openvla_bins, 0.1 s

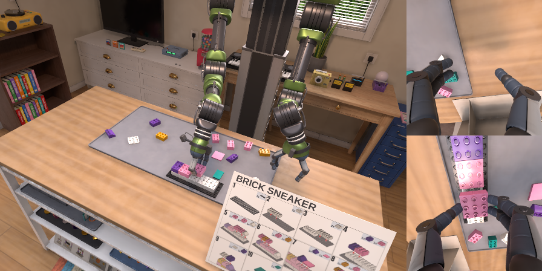R -20 125 1008, -7 77 64, 45 -55 70, 41, tips 0 -28 144, 12 30 146, -12 30 146. L 314 135 982, -9 77 63, 76 46 -46, 77, tips 0 48 145, 12 -46 147, -12 -46 147. Base. Camera 1662, 8 -79 -61

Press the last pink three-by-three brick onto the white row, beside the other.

128 128 128 128 128 128 53 128 128 128 128 128 128 128 128 128 128 128 128 128 128 128 156 128 128 128 128 128 128 128 128 128 128 128 128
